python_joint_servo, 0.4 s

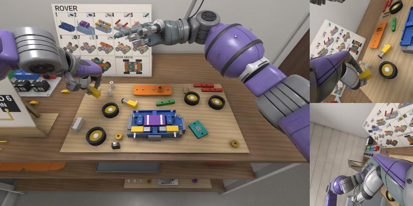R joints 96 19 -53 61 138 -73 37, 543 63 1094, -72 67 20, 59 73 -35, 52, tips 15 1 124, 15 92 125, 7 44 75, -10 41 66. L joints 141 57 -123 117 59 -52 38, 531 217 908, 8 28 -96, -86 50 8, 3, tips 16 -35 124, 15 -62 125, 7 -44 65, -10 -42 57. Torso joints 382. Base. Head 0 50. Camera 178 0 1256, 64 0 -77, 0 -100 0
right.servo_j([1.669, 0.329, -0.917, 1.069, 2.415, -1.270, 0.644])
right.gripper.move(0.052)
right.move_thumb(0.015, 0.001, 0.124)
right.move_index(0.015, 0.092, 0.125)
right.move_middle(0.007, 0.044, 0.075)
right.move_ring(-0.010, 0.041, 0.066)
left.servo_j([2.456, 0.993, -2.142, 2.050, 1.026, -0.902, 0.659])
left.gripper.move(0.003)
left.move_thumb(0.016, -0.035, 0.124)
left.move_index(0.015, -0.062, 0.125)
left.move_middle(0.007, -0.044, 0.065)
left.move_ring(-0.010, -0.042, 0.057)
torso.move(0.382)
base.move(0.000, 0.000, 0.000)
head.move(0.001, 0.874)

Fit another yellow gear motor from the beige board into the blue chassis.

right.servo_j([1.677, 0.331, -0.916, 1.075, 2.415, -1.267, 0.653])
right.gripper.move(0.051)
right.move_middle(0.007, 0.044, 0.074)
right.move_ring(-0.010, 0.041, 0.065)
left.servo_j([2.528, 1.015, -2.131, 2.126, 1.036, -0.895, 0.388])
left.gripper.move(0.000)
left.move_thumb(0.018, -0.060, 0.114)
left.move_index(0.020, -0.037, 0.114)
left.move_middle(0.007, -0.045, 0.063)
left.move_ring(-0.010, -0.044, 0.055)
torso.move(0.378)
